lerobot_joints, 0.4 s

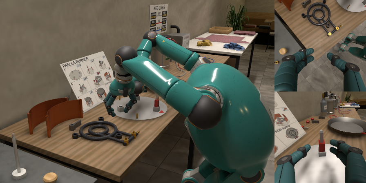R joints 147 40 -131 117 91 -107 -100, 465 -278 90, 20 -91 -36, -98 -22 1, 51, tips 0 -35 145, 12 33 147, -12 33 147. L joints 123 121 -65 117 -53 91 -115, 386 359 235, 19 -30 -94, -84 -55 0, 34, tips 0 26 146, 12 -25 146, -12 -25 147. Torso joints 349. Base. Camera 121 1247 650, 20 -92 -34, -97 -22 1
{"right_j1.pos": 147.3, "right_j2.pos": 40.0, "right_j3.pos": -130.7, "right_j4.pos": 117.0, "right_j5.pos": 90.8, "right_j6.pos": -106.7, "right_j7.pos": -100.1, "right_grip.pos": 40, "right_thumb_x.pos": 0.0, "right_thumb_y.pos": -34.6, "right_thumb_z.pos": 145.5, "right_index_x.pos": 11.5, "right_index_y.pos": 33.3, "right_index_z.pos": 146.7, "right_middle_x.pos": -11.5, "right_middle_y.pos": 33.0, "right_middle_z.pos": 146.9, "left_j1.pos": 122.9, "left_j2.pos": 121.3, "left_j3.pos": -65.0, "left_j4.pos": 117.3, "left_j5.pos": -53.0, "left_j6.pos": 90.7, "left_j7.pos": -114.9, "left_grip.pos": 27, "left_thumb_x.pos": 0.0, "left_thumb_y.pos": 26.5, "left_thumb_z.pos": 145.8, "left_index_x.pos": 11.5, "left_index_y.pos": -24.9, "left_index_z.pos": 146.5, "left_middle_x.pos": -11.5, "left_middle_y.pos": -24.8, "left_middle_z.pos": 146.8, "t1.pos": 348.5, "forward.pos": 0.0, "left.pos": 0.0, "turn_left.pos": 0.0}

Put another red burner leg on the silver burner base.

{"right_j1.pos": 152.5, "right_j2.pos": 54.5, "right_j3.pos": -124.1, "right_j4.pos": 105.6, "right_j5.pos": 94.3, "right_j6.pos": -101.3, "right_j7.pos": -120.6, "right_grip.pos": 96, "right_thumb_x.pos": 0.0, "right_thumb_y.pos": -69.1, "right_thumb_z.pos": 145.8, "right_index_x.pos": 11.5, "right_index_y.pos": 71.0, "right_index_z.pos": 146.2, "right_middle_x.pos": -11.5, "right_middle_y.pos": 68.3, "right_middle_z.pos": 147.1, "left_j1.pos": 122.9, "left_j2.pos": 121.2, "left_j3.pos": -65.0, "left_j4.pos": 117.3, "left_j5.pos": -53.0, "left_j6.pos": 90.7, "left_j7.pos": -114.9, "left_grip.pos": 27, "left_thumb_x.pos": 0.0, "left_thumb_y.pos": 26.6, "left_thumb_z.pos": 145.7, "left_index_x.pos": 11.5, "left_index_y.pos": -25.0, "left_index_z.pos": 146.4, "left_middle_x.pos": -11.5, "left_middle_y.pos": -24.8, "left_middle_z.pos": 146.8, "t1.pos": 348.6, "forward.pos": 0.2, "left.pos": 0.1, "turn_left.pos": 0.0}
